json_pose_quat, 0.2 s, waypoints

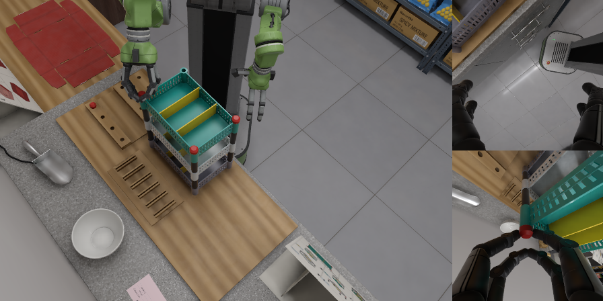R 578 -149 320, 58 6 -81, -9 100 1, 15, tips 18 -17 146, 18 14 146, -18 5 145, -18 -5 145. L 387 167 131, 1 -7 -100, -99 -15 0, 126, tips 18 91 135, 18 -91 135, -18 -92 135, -18 91 135. Base. Camera 1185 105 1184, -48 0 -88, -12 99 6
{"right": {"position": [0.578, -0.149, 0.320], "rotation": [0.306, -0.042, 0.951, 0.020], "gripper": 0.015, "thumb": [0.018, -0.017, 0.146], "index": [0.018, 0.014, 0.146], "middle": [-0.018, 0.005, 0.145], "ring": [-0.018, -0.005, 0.145]}, "left": {"position": [0.387, 0.167, 0.131], "rotation": [0.024, 0.757, -0.653, 0.027], "gripper": 0.126, "thumb": [0.018, 0.091, 0.135], "index": [0.018, -0.091, 0.135], "middle": [-0.018, -0.092, 0.135], "ring": [-0.018, 0.091, 0.135]}, "base": [0.000, 0.000, 0.000]}

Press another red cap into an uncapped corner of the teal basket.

{"right": {"position": [0.579, -0.149, 0.312], "rotation": [0.303, -0.040, 0.952, 0.016], "gripper": 0.002, "thumb": [0.019, 0.013, 0.130], "index": [0.018, -0.027, 0.119], "middle": [-0.018, -0.032, 0.117], "ring": [-0.018, 0.033, 0.116]}, "left": {"position": [0.388, 0.167, 0.131], "rotation": [0.024, 0.757, -0.653, 0.026], "middle": [-0.018, -0.091, 0.135]}}
